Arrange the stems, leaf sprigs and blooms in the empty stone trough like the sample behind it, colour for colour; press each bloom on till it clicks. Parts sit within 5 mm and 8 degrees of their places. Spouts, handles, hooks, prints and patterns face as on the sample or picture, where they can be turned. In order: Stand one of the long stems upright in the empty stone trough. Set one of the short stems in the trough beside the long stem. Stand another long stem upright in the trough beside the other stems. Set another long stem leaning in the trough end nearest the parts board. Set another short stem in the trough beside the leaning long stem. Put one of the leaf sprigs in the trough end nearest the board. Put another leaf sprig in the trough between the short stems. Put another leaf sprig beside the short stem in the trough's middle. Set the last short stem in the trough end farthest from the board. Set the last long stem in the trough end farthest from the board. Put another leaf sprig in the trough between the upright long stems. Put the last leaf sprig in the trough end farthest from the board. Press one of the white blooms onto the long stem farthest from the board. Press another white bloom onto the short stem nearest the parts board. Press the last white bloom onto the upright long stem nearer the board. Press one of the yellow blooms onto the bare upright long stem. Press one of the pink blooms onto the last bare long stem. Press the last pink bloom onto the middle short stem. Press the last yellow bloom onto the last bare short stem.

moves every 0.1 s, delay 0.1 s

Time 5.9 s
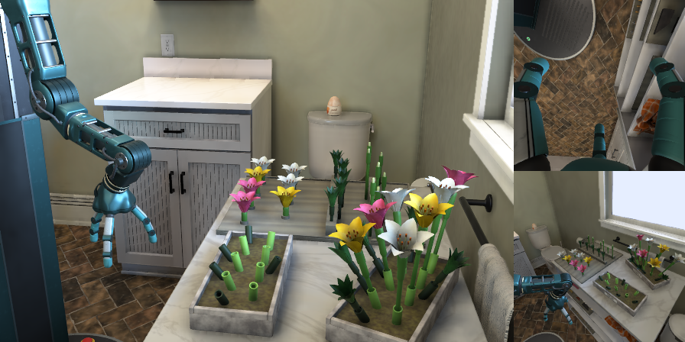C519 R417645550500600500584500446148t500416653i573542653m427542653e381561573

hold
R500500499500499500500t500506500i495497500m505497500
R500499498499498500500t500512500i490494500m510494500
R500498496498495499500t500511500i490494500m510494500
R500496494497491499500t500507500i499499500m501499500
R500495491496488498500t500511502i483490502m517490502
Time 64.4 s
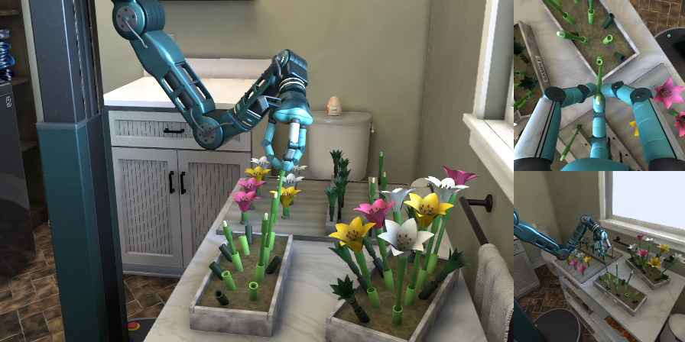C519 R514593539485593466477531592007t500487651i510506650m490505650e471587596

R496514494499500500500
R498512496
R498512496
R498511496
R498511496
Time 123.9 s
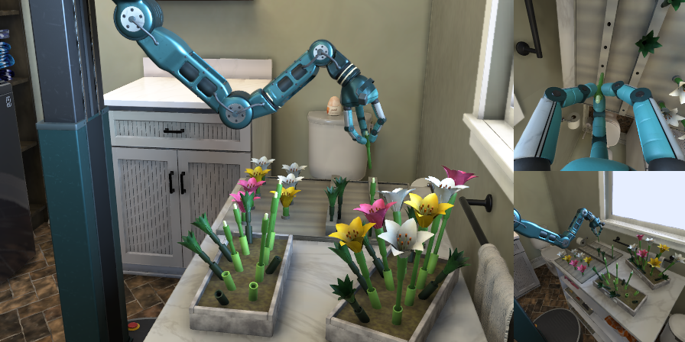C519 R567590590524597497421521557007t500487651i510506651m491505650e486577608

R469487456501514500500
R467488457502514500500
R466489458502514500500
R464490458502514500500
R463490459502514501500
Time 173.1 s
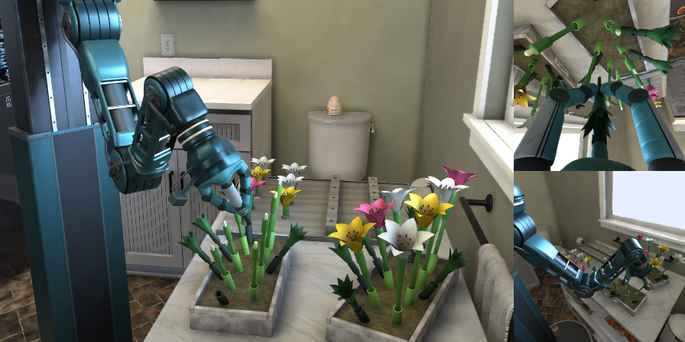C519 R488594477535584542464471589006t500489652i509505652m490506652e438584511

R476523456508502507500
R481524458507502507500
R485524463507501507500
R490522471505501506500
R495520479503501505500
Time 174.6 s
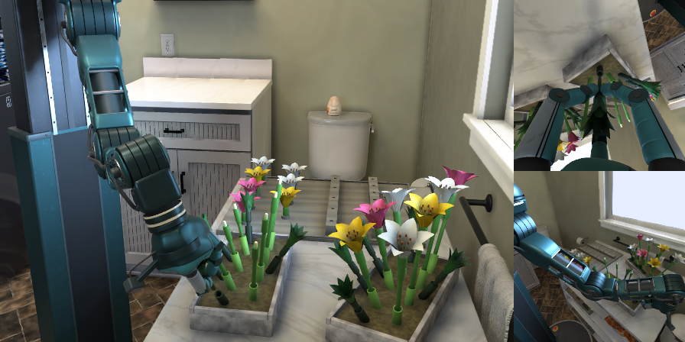C519 R478612454525580555476450583006t500489652i509505652m490506652e436572497

R504512509502505502500
R504512508
R503511508
R503510507
R503510507
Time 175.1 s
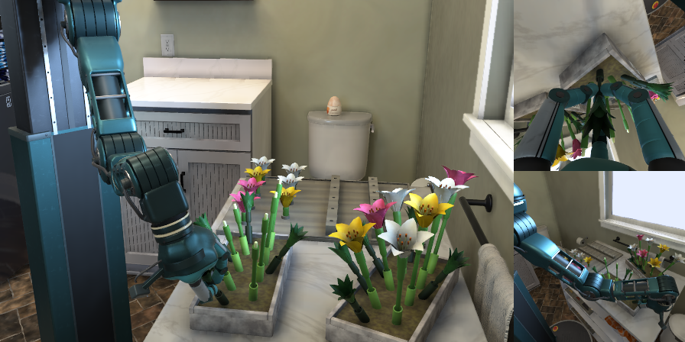C519 R480619459526579555481448583006t500489652i509505652m490506652e436576501

R503510507i485492491m516492490
R503509506
R502508505
R501504504
hold
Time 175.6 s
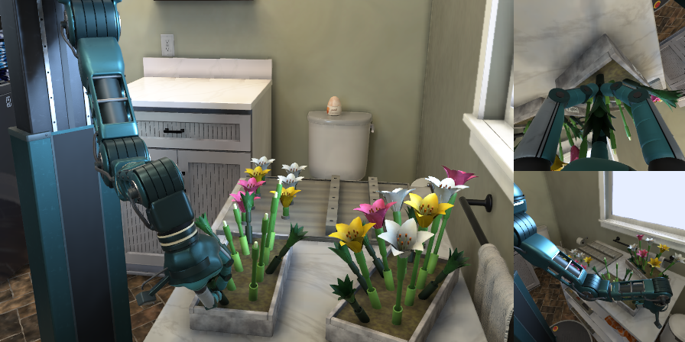C519 R481623461526579555481448583005t500489652i509505652m490506652e436578504

hold
hold
R500501500t500506497i492496496m508496496
R500500500t500499500i499500500m501500500
Ri501500500m499500500
Rt500499500i501501500m499501500
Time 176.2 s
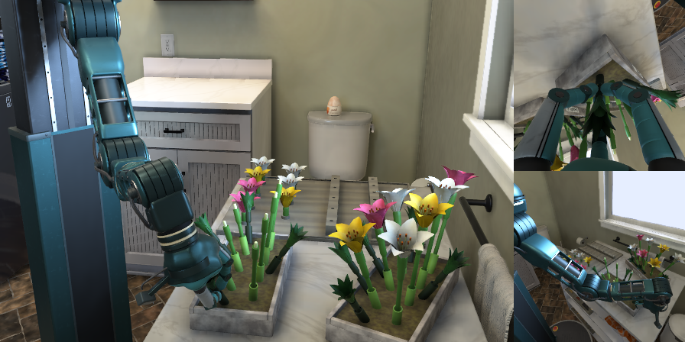C519 R481622461526579555481448583008t500488652i510506652m489506652e436578504

R500500500t500498499i502501499m498501499
Rt500498500m498501500
Rt500491500i508504500m492504500
Rt500486501i512507501m488507501
Rt500483500i515509501m485509501
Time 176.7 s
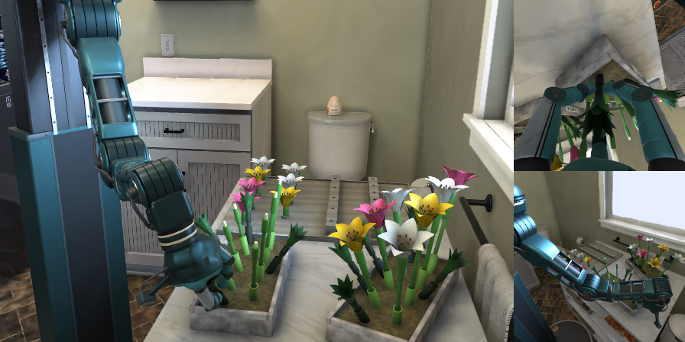C519 R481623461526579556481448583021t500481652i516509652m484509652e436578504

Rt500486500i513508501m487508501
Ri509505500m492505500
Rt500496500
R499497498
R498493495
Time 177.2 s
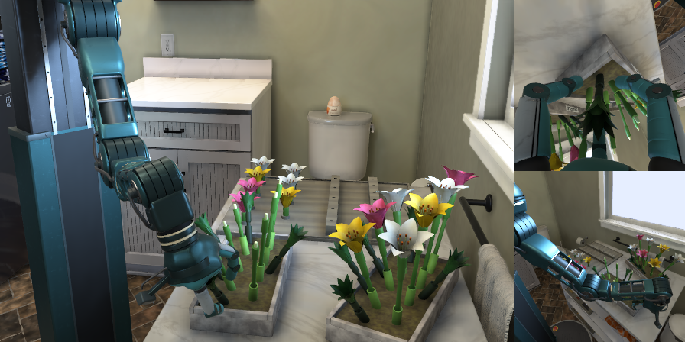C519 R481622461526579556481448583055t500464653i531518652m469518653e436578503

R496488491
R495485488
R494483486
R494482486
R494480485
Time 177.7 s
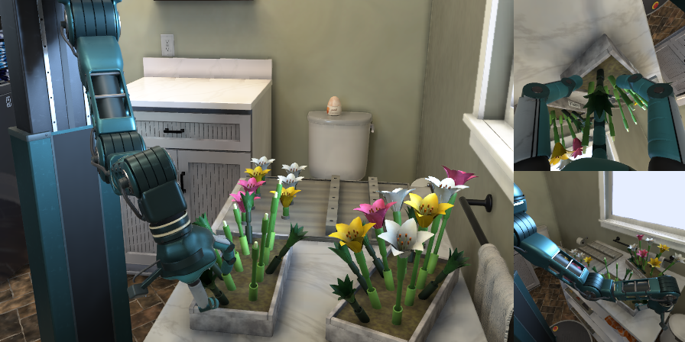C519 R479615456526579556481448583056t500464653i531518652m469518653e436572498

R493479484t500499500i501500500m499501500
R493479485t500493500i506503500m494503500
R495479488499499500500t500488500i510506500m490506500
R499481495496498500500t500489500i510506500m490506500
R503484504494496500500
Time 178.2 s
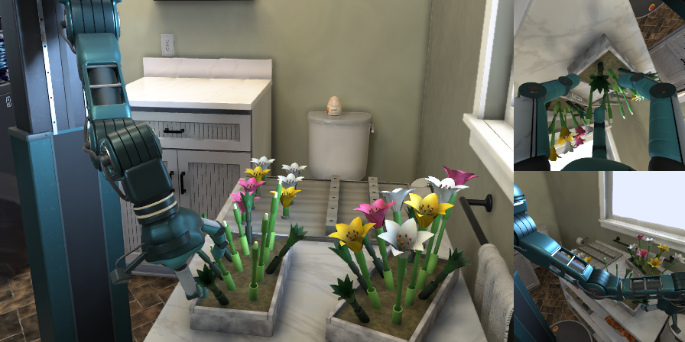C519 R476604448525580555480449584072t500455653i538522653m462522653e436565492

R508488517491494500500t500497500
R513489527488493500500
R516491538486492500500
R516493547484491499500
R516495552484491499500
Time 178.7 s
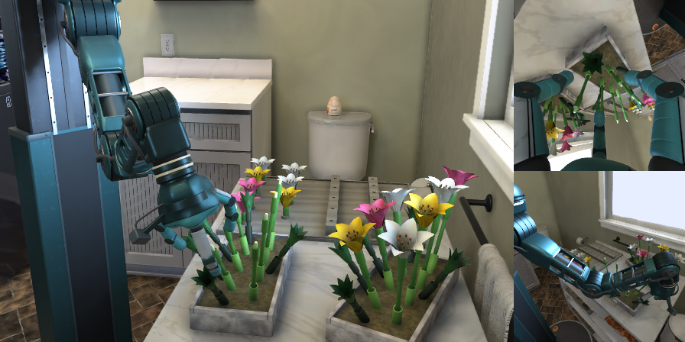C519 R481598461520590539470468590082t500450653i543525652m457525653e440579506

R515496555485491498500
R514498556487492498500
R512499555488492498500
R511500555490493499500
R510501556491493499500
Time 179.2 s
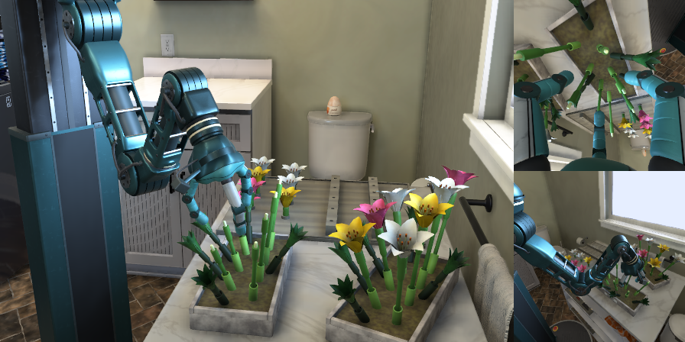C519 R488597490519597516455494589082t500450653i543525652m457525653e441592529

R510501556492493498500
R509502556492494498500
R508502556493494499500
R507503556495494499500
R508503555496494499500
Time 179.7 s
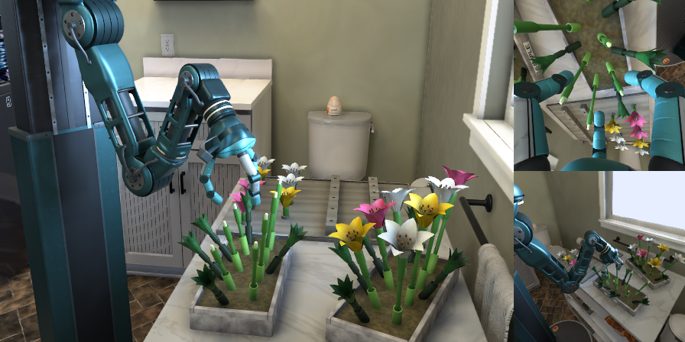C519 R493598520520598503445509583082t500450653i543525652m457525653e437598549

R508503555496494499500
R509503556497493500500
R509504556498493500500
R509504556499493500500
R510504555499493501500
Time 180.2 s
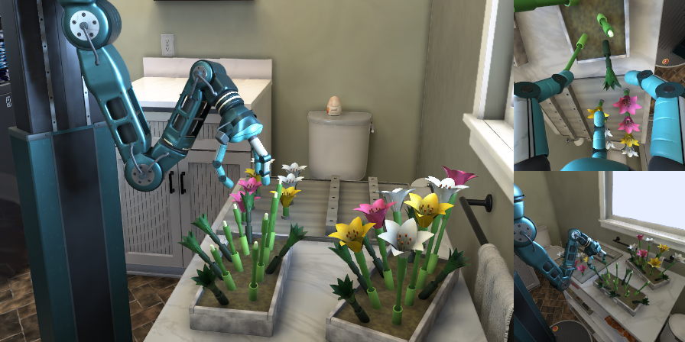C519 R497600549521598499436515576082t500450653i543525652m457525653e435600561

R511504555499492501500
R512505555500492501500
R514505554500492502500
R515505553500491503500
R516505553500490503500
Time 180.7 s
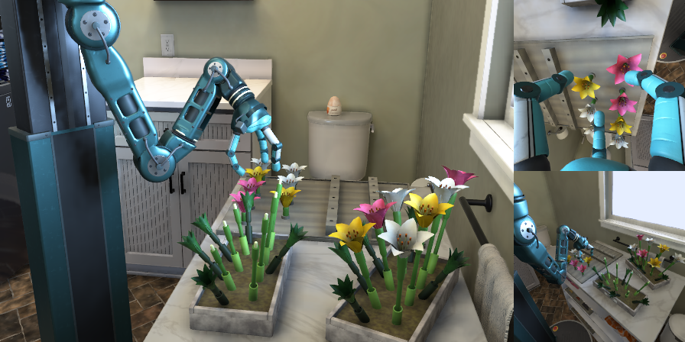C519 R503602579519598499426515565082t500450653i543525652m457525653e440597573

R517506553501490503500
R519506552501490503500
R521507551501489504500
R523508550500489505500
R524509550500489505500
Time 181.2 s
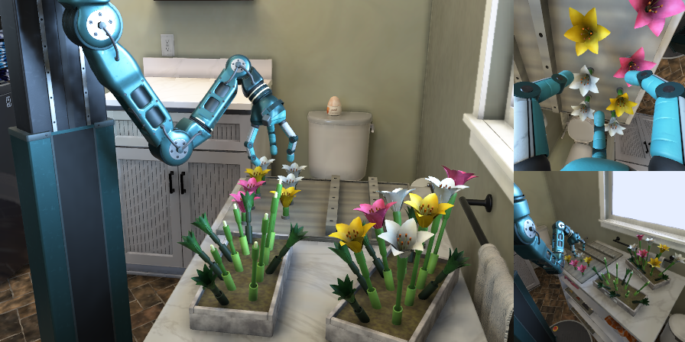C519 R513606607511599502414509550082t500450653i543525652m457525653e450589586

R524510546499489505500
R523511540499490505500
R520511533500491504500
R517512524500493503500
R512511515500495502500
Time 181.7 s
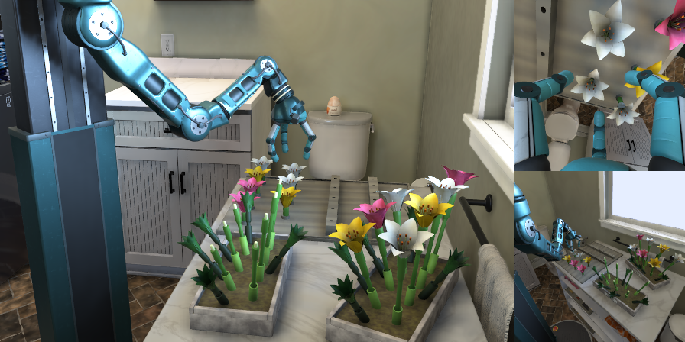C519 R524612629501600500406501533082t500450653i543525652m457525653e459577597

R506509507
R502505502
R501502500
hold
hold
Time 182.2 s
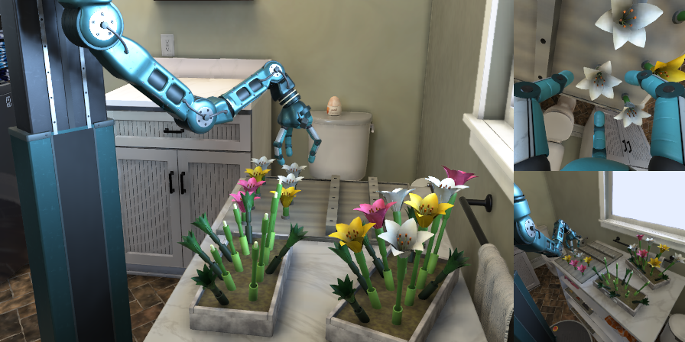C519 R527615632500600500405500530082t500450653i543525652m457525653e460576598

R500504499
R499509499
R499517500
R500523500
R500527500
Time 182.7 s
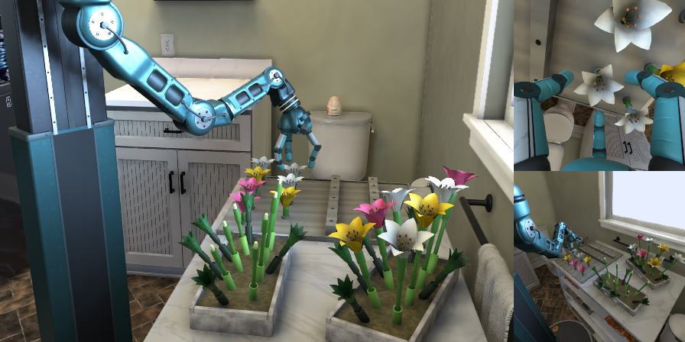C519 R526622632500600500405500531082t500450653i543525652m457525653e459577597

R500528500t500503500i498499500m502499500
R500526500t500509500i493496500m507496500
R500521500t500512500i490494500m510494500
R500514500t500512500i490494500m510494500
R500509500t500512500i489494500m511494500
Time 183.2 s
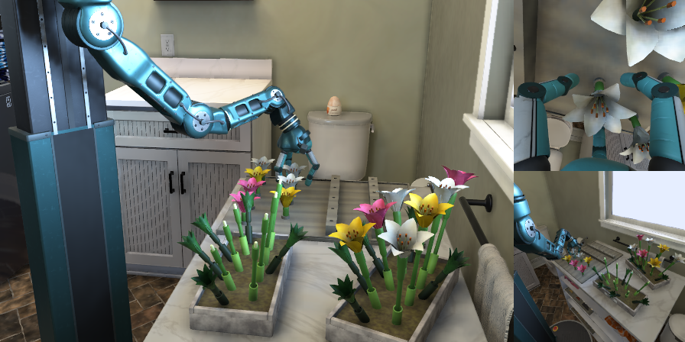C519 R526634632500600500405500531061t500462653i534520653m466520653e458579596

Rt500513500i489494500m511494500
R500501499t500513500i489494500m511494500
Rt500506500i495497500m505497500
Rt500506500i495497500m505497500
Rt500506500i495497500m505497500
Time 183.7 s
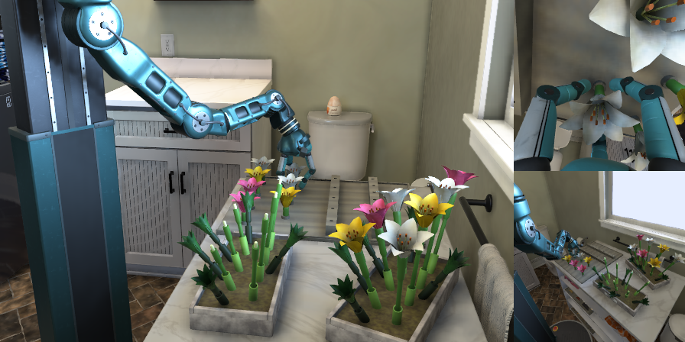C519 R527635632500600500405500531032t500478653i522512653m478513653e458579596

Rm505497500
Rt500506500i495497500m505497500
Rt500506500i495497500m505497500
Rt500506500i495497500m505497500
Rt500506500i495497500m505497500
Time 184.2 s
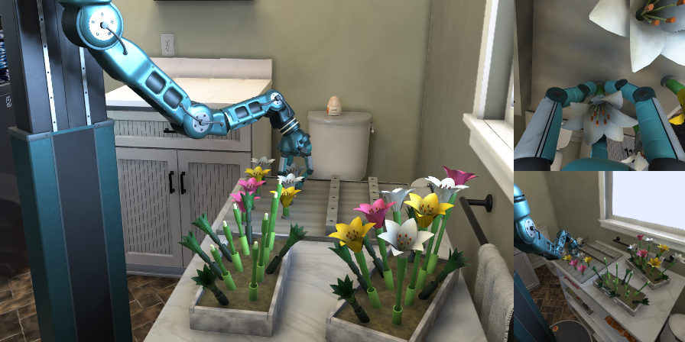C519 R527635632500600500405500531014t500487653i514508653m486508653e458579596

Rt500501499i495497499m506497499
Rt500509495i490494494m510494494
Rt500524485i472484479m528484479
Rt500536473i460477460m540477459
Rt500538469i458476454m543475453
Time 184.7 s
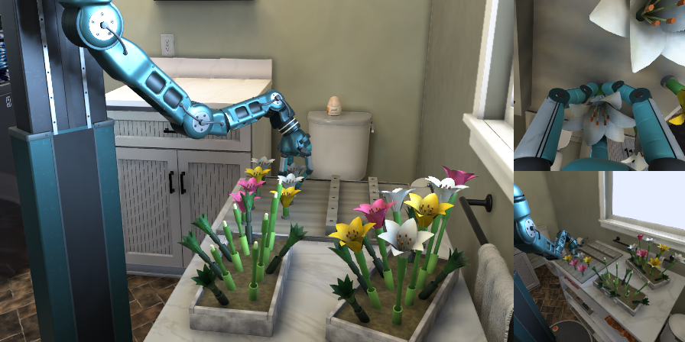C519 R527635632500600500405500531007t500490652i510506652m489507652e458579596

Ri459476455
Rt500536471i460477457
Rt500535472i461477458
Rm543475453
R499498502
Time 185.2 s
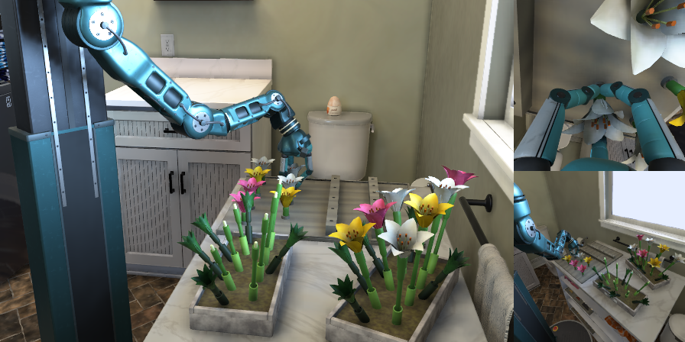C519 R527635632500600500405500531004t500492651i509505650m489507652e458579596

R498494502
R498489501
R499480500
R500471496
R500466485501502500500
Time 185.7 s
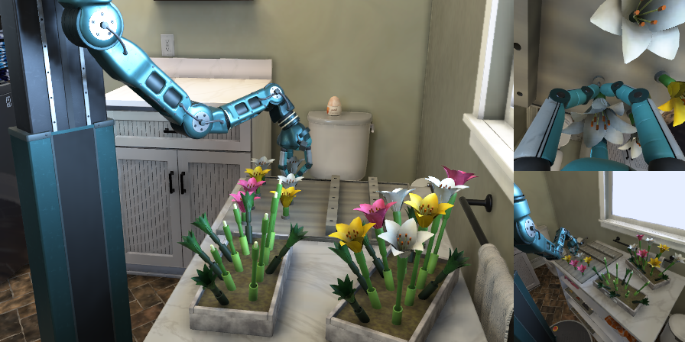C519 R526627632500600500405500531005t500492651i509505651m488507652e458579596

R499466472501505501500
R499470460502507502500
R500474453503508502500
R501478450503508502500
R501482449502508501500
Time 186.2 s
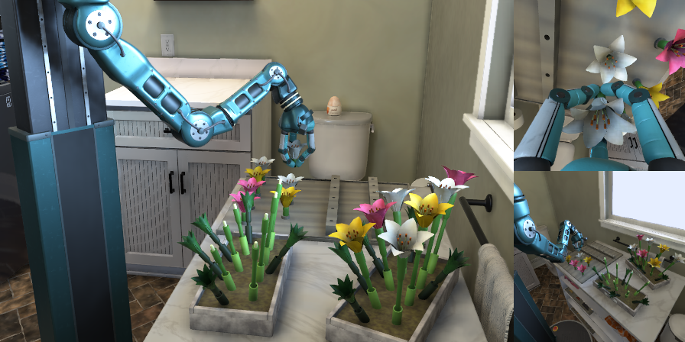C519 R526612611499600505409497542006t500491651i510506651m488507652e460583586

R501485448502508501500
R501487447502508502500
R502488446502508502500
R503490445502509502500
R503491446503509502500t499535472i459478457m543475452
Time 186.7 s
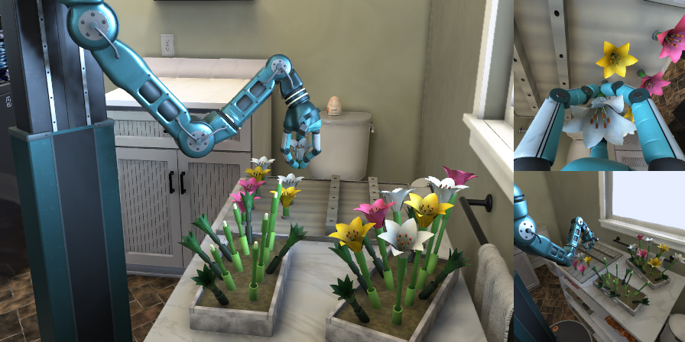C519 R527605582497599510417492555006t500491651i510506651m488507652e463585572

R502491447503508501500t499535472i459478457
R501492446502508501500t499535472i459478457
R501493446502508502500t499535472i459478456
R500493445502508502500t499535472i459478456
R499493445502508502500t499535472i459478456
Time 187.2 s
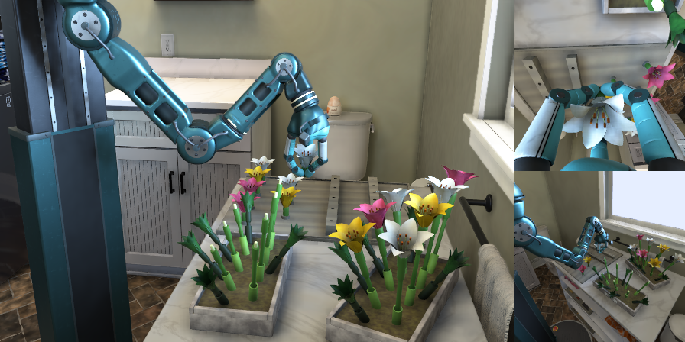C519 R528600553497599516427487567006t500491651i510506651m488507652e466583557

R498494446502508502500t499535472i459478456
R496494446502508502500t499535472i459478456
R495493446503508502500t499535472i459478456
R493493446503508502500t499535473i459478457m543474452
R491493447502509502500t499535473i459478457
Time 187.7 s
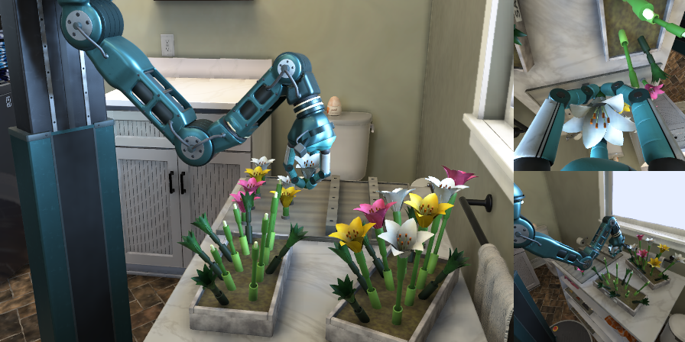C519 R526597524496597522438480576006t500491651i510506651m488507652e469579540

R489493447502509503500t499535473i459478457
R488492448503508503500t499535472i459478457
R486491448503508502500t499535472i459479457
R484492448502509502500t499535472i459479457
R483492448502509503500t499535473i459479457
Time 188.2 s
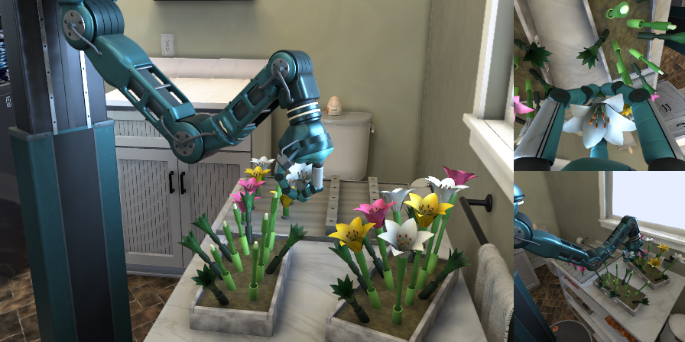C519 R519593496495596528452473584006t500491651i510506651m488507652e468571523

R482492449503509503500t499535473i459479457
R480492450503509503500t499535473i459479457m543474452
R479492450503509503500t499535473i459479457
R479492451503509502500t499535473i459479457
R479494455503508502500t499535473i459479457
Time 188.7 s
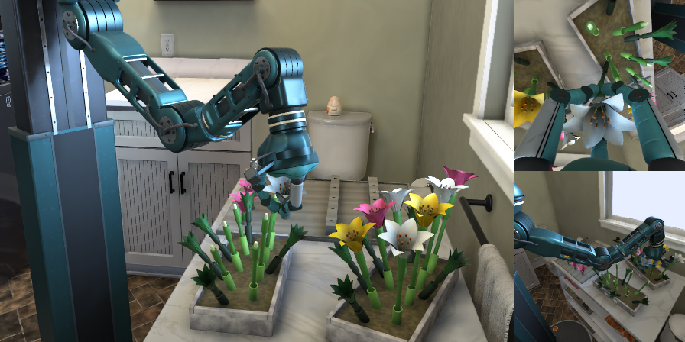C519 R509589469495593535468465588006t500491651i510506651m488507652e465559506

R480495461502507502500t499535473i459479457
R483497469502506502500t499535473i459479457
R487499476501505502500t499535472i459479457
R491502485500504501500t499535472i459479457m543474451
R495504493500502500500t499535472i459479457m543474451
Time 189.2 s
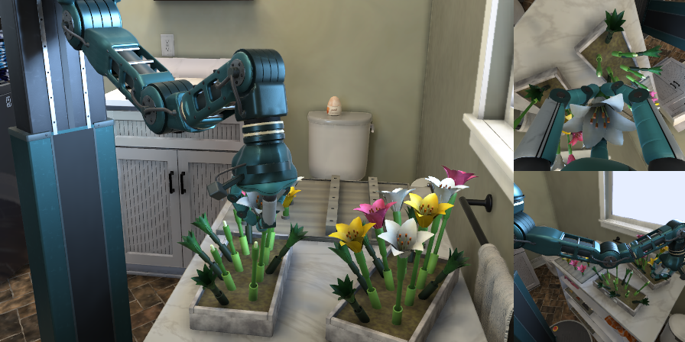C519 R500588454496592539479461590006t500491651i510506651m488507652e461549496

R498503498t499535472i459479457m543474451
Rt499535472i459479457m543474451
R500500500t499535472i459479457m543474451
Rt499535473i459479457m543474451
Rt499535473i459479457m543474451
R500503502t499535473i459479457m543474451
R499507504499499499500t498535473i459479457m543474451
